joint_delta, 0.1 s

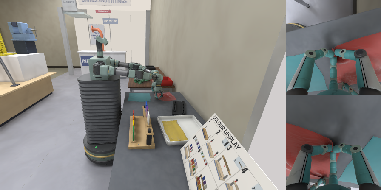R joints 84 12 -104 52 -111 88 31, 632 -109 9, 0 0 -100, -96 29 0, 0, tips 0 -10 137, 5 2 134, -8 4 135. L joints 81 5 -97 46 -120 94 28, 634 66 10, 0 0 -100, 97 26 0, 4, tips 0 12 138, 5 -3 135, -10 -5 137. Torso joints 340. Base. Camera 327 -1517 617, 9 93 -37, 100 -9 1

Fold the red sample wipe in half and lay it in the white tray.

R498491500491500501500500t500510498i489494497m511495497 L498488499487500499499496t500490497i489506496m512507495 B500500500
